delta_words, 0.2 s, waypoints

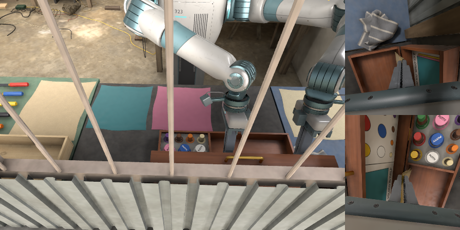R 166 649 377, -1 94 -35, 4 35 94, 8. L 385 650 369, -1 94 -34, -3 -34 -94, 2. Base. Camera 784, -1 77 64, 100 1 0

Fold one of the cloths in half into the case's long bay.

R right 1 down 13 away 15 tipaway 1 close 8 L right 1 down 13 away 15 tipaway 0 close 2 B500500500
